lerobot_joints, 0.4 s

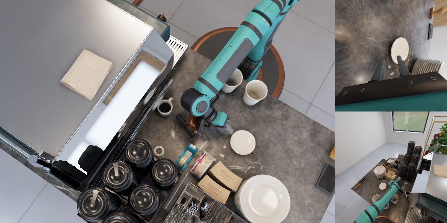R joints 52 -9 116 40 88 -23, 452 -265 55, 39 53 -75, 44 61 66, 32. Camera 719 -562 1360, -29 6 -96, 20 98 0
{"j1.pos": 51.7, "j2.pos": -9.2, "j3.pos": 115.5, "j4.pos": 39.7, "j5.pos": 87.7, "j6.pos": -22.6, "grip.pos": 29}

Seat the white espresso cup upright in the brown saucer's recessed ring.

{"j1.pos": 49.6, "j2.pos": -5.6, "j3.pos": 106.6, "j4.pos": 23.3, "j5.pos": 96.6, "j6.pos": -32.0, "grip.pos": 43}
